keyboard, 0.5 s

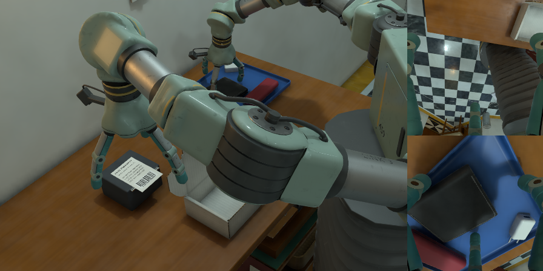R -27 927 1367, -10 99 10, 31 -6 95, 120, tips 0 -69 146, 59 34 147, -59 34 147. L -158 582 627, 0 100 0, 0 0 100, 142, tips 0 82 147, 71 -41 147, -71 -41 147. Base. Camera 963, -6 65 76, 100 9 0

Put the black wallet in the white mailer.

R> d3 f5 w4 x16 thumb 0 9 0 index -10 -5 0 middle 10 -5 0
